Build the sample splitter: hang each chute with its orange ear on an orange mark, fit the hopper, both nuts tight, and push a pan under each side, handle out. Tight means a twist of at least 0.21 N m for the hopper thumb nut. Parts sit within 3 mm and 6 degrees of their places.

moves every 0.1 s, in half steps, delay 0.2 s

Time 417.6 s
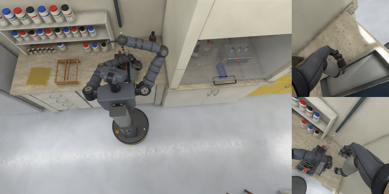C570 R453779462500600500490500599048t514515624i521579626m504578625r488579622l472581609e531759435 L476910486480598496403479492025t514474624i524435625m507435625r490457556l478458551e395843450

hold
L496502500503498501500
L489506501502494499500
L482512499504490498500
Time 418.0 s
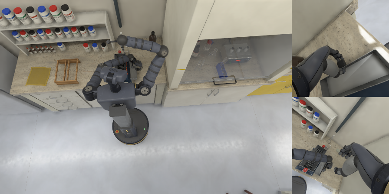C570 R453779462500600500490500599048t514515624i521579626m504578625r488579622l472581609e531759435 L476910486480598496403479492025t515474624i524435625m507435625r490457556l478458551e395843450

R497498499 L478516499504488498500
L477514497504492498500
L478508499502496499500
L481502502
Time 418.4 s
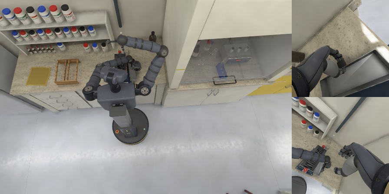C570 R453779462500600500490500599048t514515624i521579626m504578625r488579622l472581609e531759435 L472913486481598497403481484025t515474624i524435625m507435625r490457556l478458551e390844450

L485500505501502502500
L487500501501504502500
L489498496500508500500e490496502
L491500491500508500500e490496502
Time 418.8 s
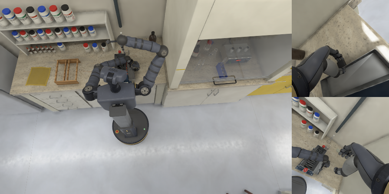C570 R453779462500600500490500599048t514515624i521579626m504578625r488579622l472581609e531759435 L469914486481598498403481484025t515474624i524435625m507435625r490457556l478458551e386845449

L491504491500506500500e492498502
hold
hold
hold
